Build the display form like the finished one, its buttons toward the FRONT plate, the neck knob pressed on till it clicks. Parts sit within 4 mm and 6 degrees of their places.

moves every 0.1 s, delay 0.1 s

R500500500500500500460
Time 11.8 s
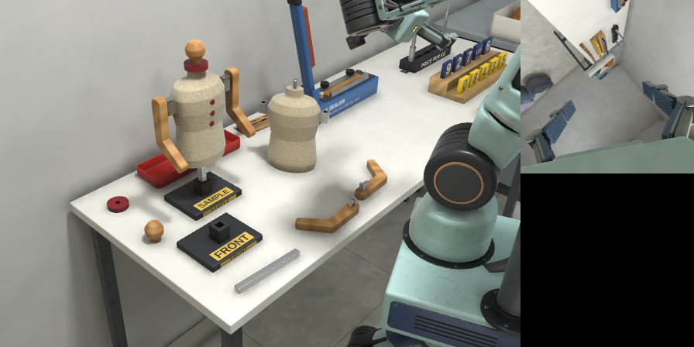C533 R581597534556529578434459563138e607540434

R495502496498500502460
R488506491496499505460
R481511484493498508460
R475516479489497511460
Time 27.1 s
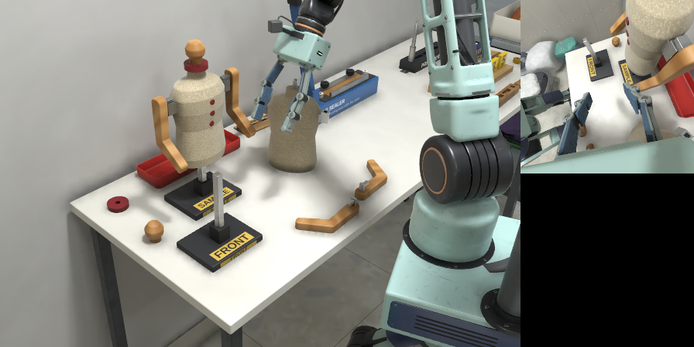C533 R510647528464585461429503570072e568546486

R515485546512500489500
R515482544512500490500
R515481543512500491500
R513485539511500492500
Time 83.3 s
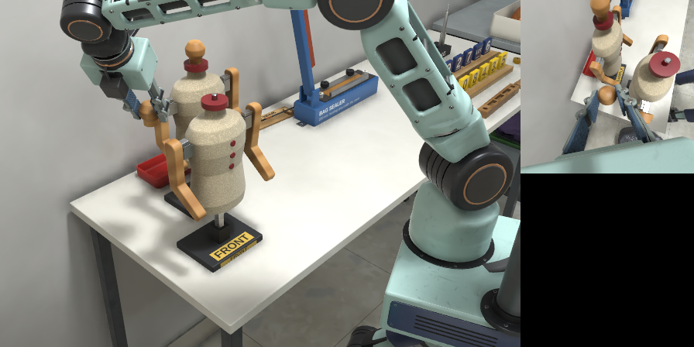C533 R455621485513582555598500478036e532550433

R538464499
R541470500
R540480501
R535491502
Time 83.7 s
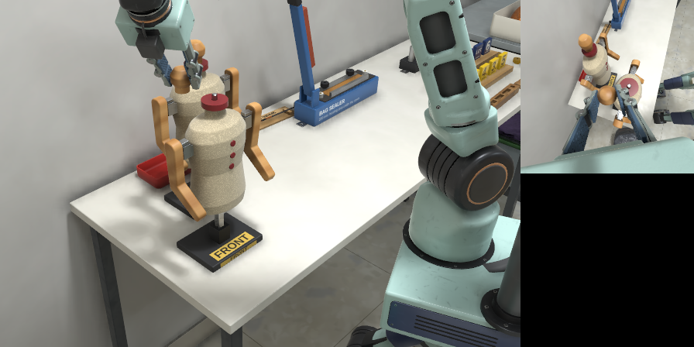C533 R471605484512582555598500478036e549541436

R523503502500501499500
R512511501
R504510500
hold
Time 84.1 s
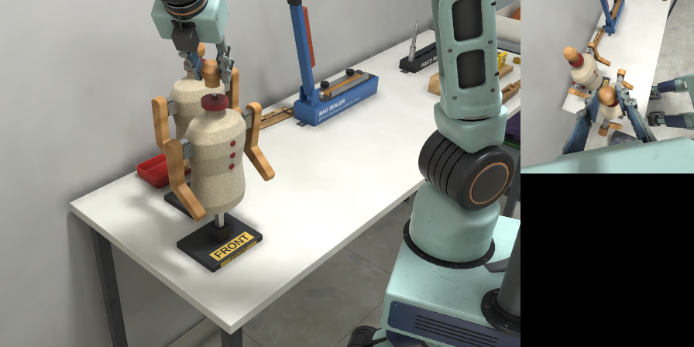C533 R482605485513582555597499477036e560538439

hold
hold
R500501500
R500503501
R500504501
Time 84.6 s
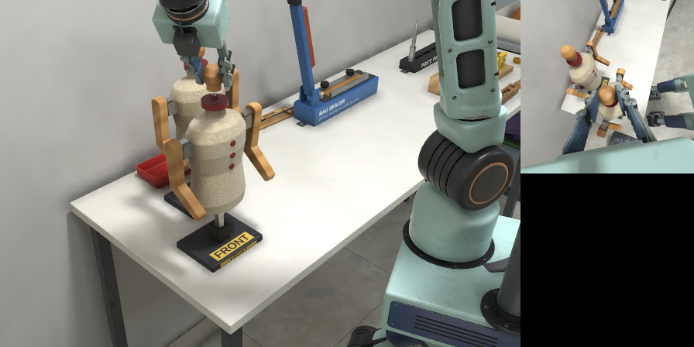C533 R482606485513582555597499477036e559538439

R500505501
R500505500
R500506500
R500506500
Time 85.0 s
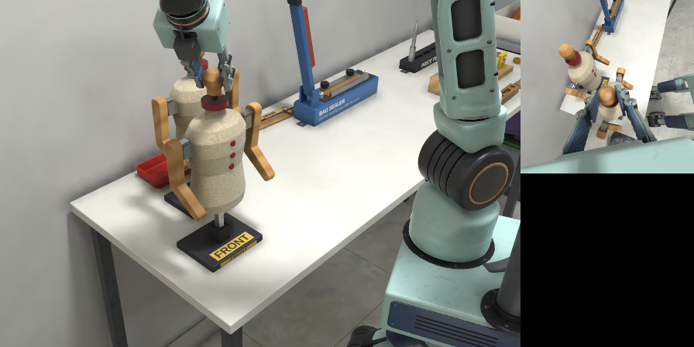C533 R482608485513582555597499477036e559538439

R500506500
R500504500
hold
hold
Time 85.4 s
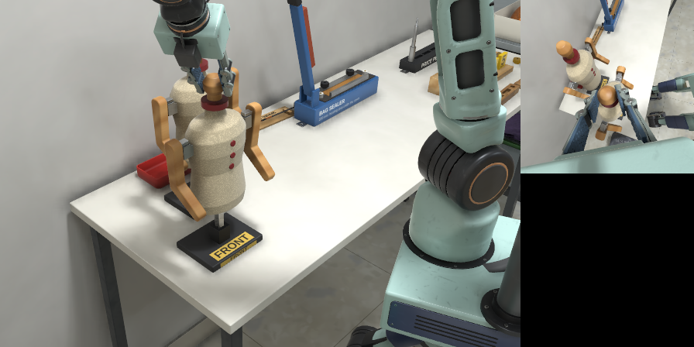C533 R482610485513582555597499477036e559538439

hold
R500502500
R500504500
R500505500
R500507500
R500508501
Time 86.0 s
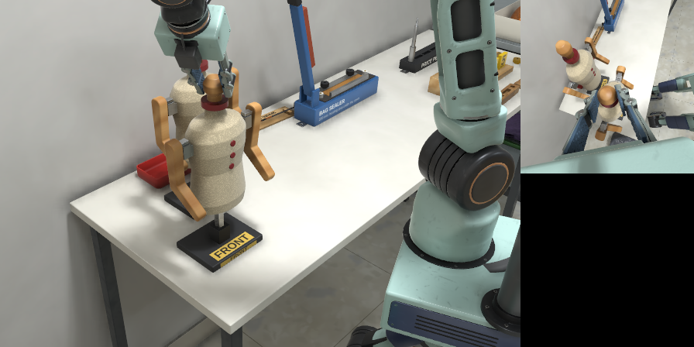C533 R482611485513582555597500477036e559538439

R500510501
hold
hold
hold
R499504500
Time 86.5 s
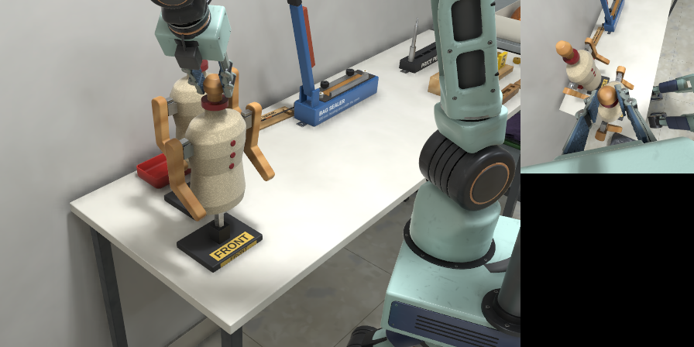C533 R482611485513582556597500477036e559538439

R499498499
R500497499
hold
R500497500
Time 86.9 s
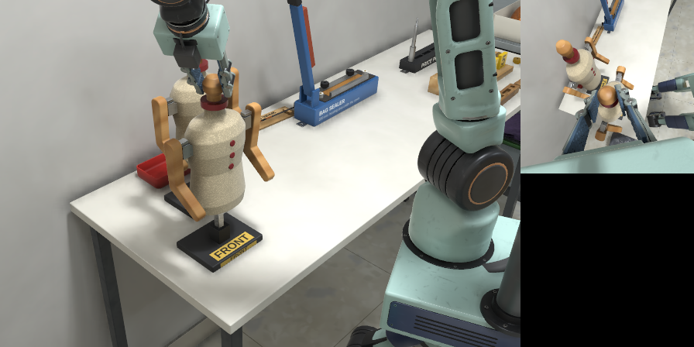C533 R482610485513582555597499477036e559538439

hold
hold
R501501500
R500502500
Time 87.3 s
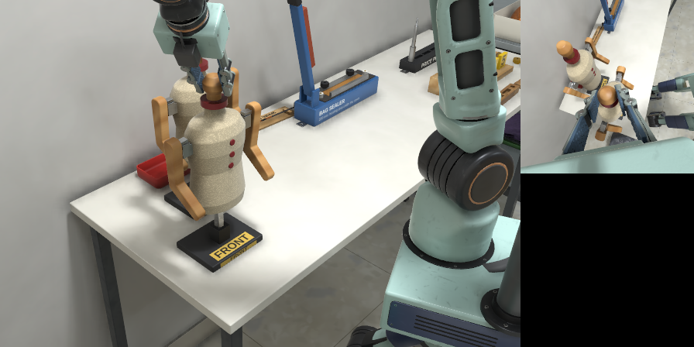C533 R482610485513582555597499477036e559538439

R500501500
hold
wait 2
R500500499500500500533
hold
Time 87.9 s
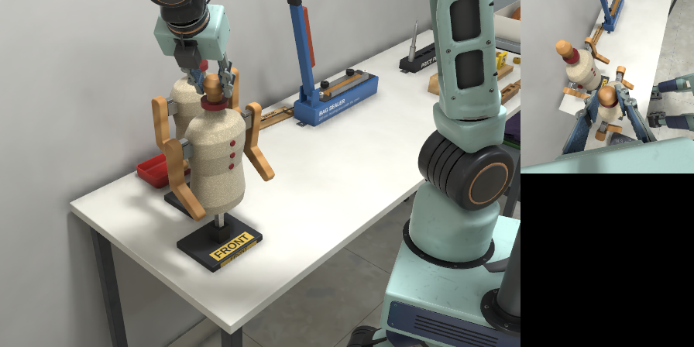C533 R482611485513582555597499477036e559538439

hold
hold
hold
hold
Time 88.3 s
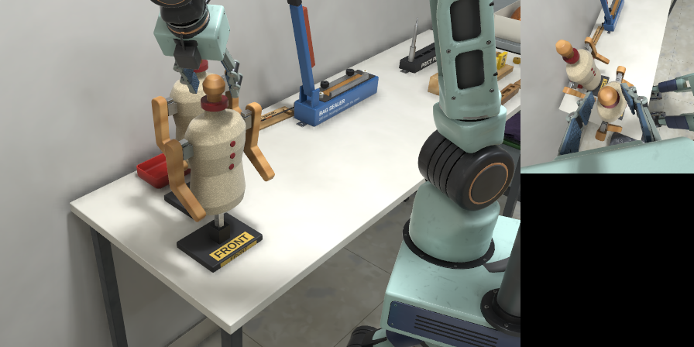C533 R482611485513582555597499477069e559538439

R500495499
R499486496
R501473497
R503461501
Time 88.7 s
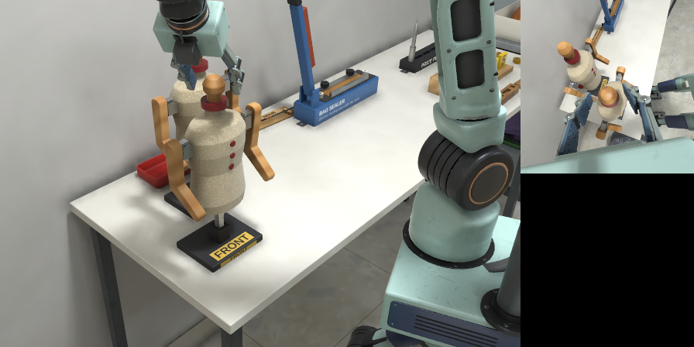C533 R482607484513582555597499477070e560538439

R507455509
R510457517
R511464521
R510473520
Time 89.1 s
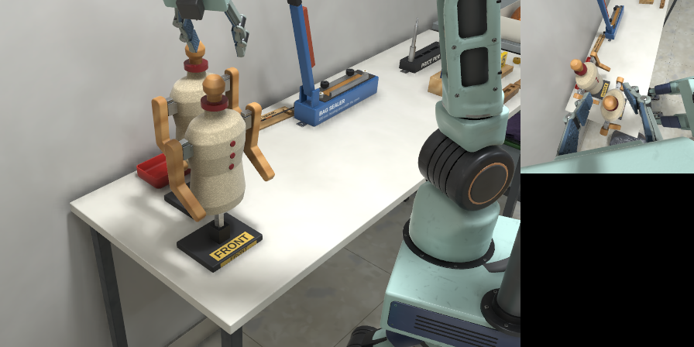C533 R484590488513583555597500478070e563537441

R507485513
R503494507
R501499502
hold
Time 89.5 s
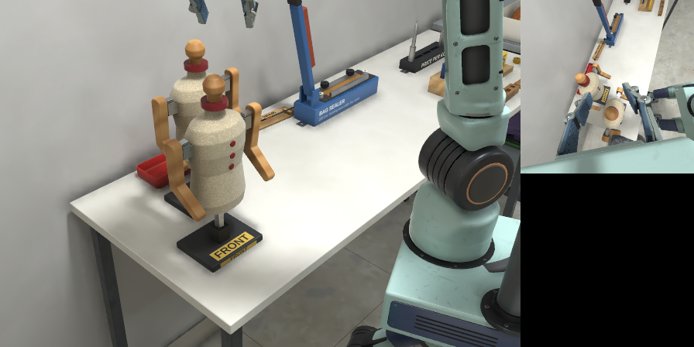C533 R488582494513583555597500477070e564537443

hold
hold
hold
hold
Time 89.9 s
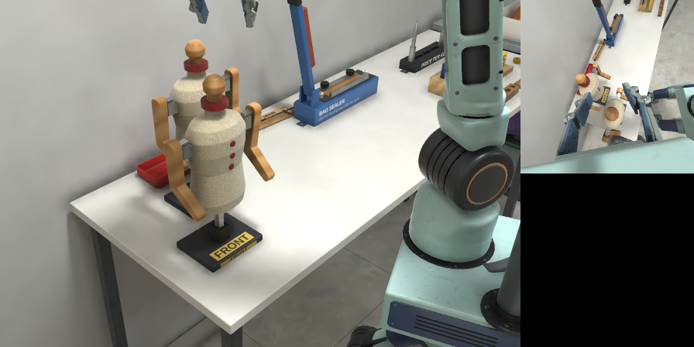C533 R488582494513582555597499477070e564537443

hold
hold
hold
hold
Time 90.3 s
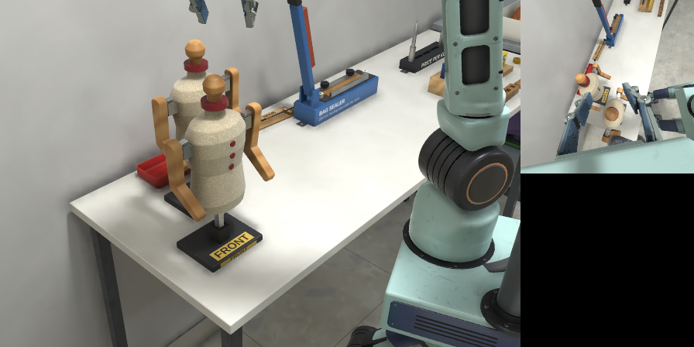C533 R488582494513582555597499477070e564537443

done
